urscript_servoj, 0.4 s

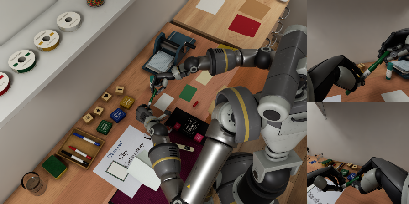R joints 92 -13 -92 72 87 -25 39, 466 386 179, -53 52 -67, 62 78 12, 0, tips 12 31 103, 13 49 105, 6 37 53, -9 34 48, -18 35 44. L joints -39 34 40 134 19 -26 83, 423 432 126, 64 -30 -71, -60 -76 -23, 6, tips 14 -29 104, 18 -48 105, 2 -47 105, -10 -46 102, -23 -43 92. Torso joints 184. Camera -279 543 1267, 54 -11 -84, -21 -98 -1
servoj([1.6063, -0.2317, -1.6017, 1.2530, 1.5119, -0.4432, 0.6748]) # right
rq_move(255) # right
set_thumb([0.012, 0.031, 0.103]) # right
set_index([0.013, 0.049, 0.105]) # right
set_middle([0.006, 0.037, 0.053]) # right
set_ring([-0.009, 0.034, 0.048]) # right
set_little([-0.018, 0.035, 0.044]) # right
servoj([-0.6746, 0.5927, 0.6997, 2.3463, 0.3348, -0.4600, 1.4447]) # left
rq_move(237) # left
set_thumb([0.014, -0.029, 0.104]) # left
set_index([0.018, -0.048, 0.105]) # left
set_middle([0.002, -0.047, 0.105]) # left
set_ring([-0.010, -0.046, 0.102]) # left
set_little([-0.023, -0.043, 0.092]) # left
set_torso([0.184])

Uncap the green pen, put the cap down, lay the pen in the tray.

servoj([1.6122, -0.2141, -1.5906, 1.2685, 1.5249, -0.4521, 0.6637]) # right
set_thumb([0.017, 0.057, 0.090]) # right
set_index([0.020, 0.018, 0.087]) # right
set_middle([0.006, 0.038, 0.052]) # right
set_ring([-0.009, 0.035, 0.047]) # right
set_little([-0.018, 0.035, 0.043]) # right
servoj([-0.6747, 0.5921, 0.6995, 2.3447, 0.3350, -0.4610, 1.4451]) # left
rq_move(255) # left
set_thumb([0.019, -0.071, 0.077]) # left
set_index([0.015, -0.020, 0.089]) # left
set_middle([0.004, -0.035, 0.099]) # left
set_ring([-0.009, -0.040, 0.099]) # left
